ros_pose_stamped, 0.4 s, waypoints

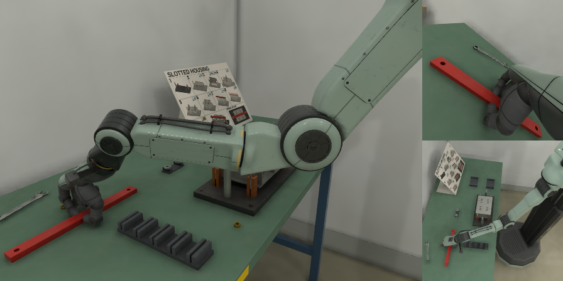R 777 -33 -3, 4 -1 -100, 88 -47 4, 9, tips 23 36 127, 24 76 130, 8 52 82, -13 49 74. Base. Camera 427 523 390, 9 -94 -33, -100 -9 -2
pose: {position: {x: 0.7770, y: -0.0330, z: -0.0035}, orientation: {x: 0.857, y: 0.515, z: 0.013, w: 0.015}}
gripper: {position: 0.0092}
thumb: {thumb_x: 0.0226, thumb_y: 0.0358, thumb_z: 0.1274}
index: {index_x: 0.0244, index_y: 0.0759, index_z: 0.1297}
middle: {middle_x: 0.0079, middle_y: 0.0524, middle_z: 0.0821}
ring: {ring_x: -0.0132, ring_y: 0.0486, ring_z: 0.0738}
base: {forward: 0.0000, left: 0.0000, turn_left: 0.000}

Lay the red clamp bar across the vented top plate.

pose: {position: {x: 0.7529, y: -0.0467, z: 0.0404}, orientation: {x: 0.859, y: 0.512, z: 0.009, w: 0.015}}
gripper: {position: 0.0000}
thumb: {thumb_x: 0.0240, thumb_y: 0.0485, thumb_z: 0.1225}
index: {index_x: 0.0267, index_y: 0.0613, index_z: 0.1229}
middle: {middle_x: 0.0079, middle_y: 0.0529, middle_z: 0.0766}
ring: {ring_x: -0.0132, ring_y: 0.0498, ring_z: 0.0694}
